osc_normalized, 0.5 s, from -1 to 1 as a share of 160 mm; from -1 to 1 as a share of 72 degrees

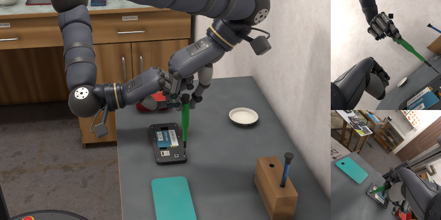R 501 -149 1023, -6 5 -100, -95 -32 4, 1, tips 14 38 124, 15 62 125, 7 45 62, -10 43 56, -21 40 52. L 490 -36 961, 83 26 -49, -51 2 -86, 0, tips 21 -44 81, 17 -48 124, 6 -44 74, -10 -40 66, -23 -38 60. Base. Camera 509 -868 1489, -6 83 -56, 100 7 -1

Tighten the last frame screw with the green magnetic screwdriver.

[-0.001, -0.002, -0.021, 0.000, 0.000, 0.000, 1.00, 0.000, 0.000, 0.000, 0.000, 0.000, 0.000, 0.000, 0.000, 0.000, 0.000, 0.000, 0.000, 0.000, 0.000, 0.000, 0.000, 0.000, 0.000, 0.000, 0.000, 0.000, 1.00, 0.000, 0.000, 0.000, 0.000, 0.000, 0.000, 0.000, 0.000, 0.000, 0.000, 0.000, 0.000, 0.000, 0.000, 0.000, 0.000, 0.000, 0.000]
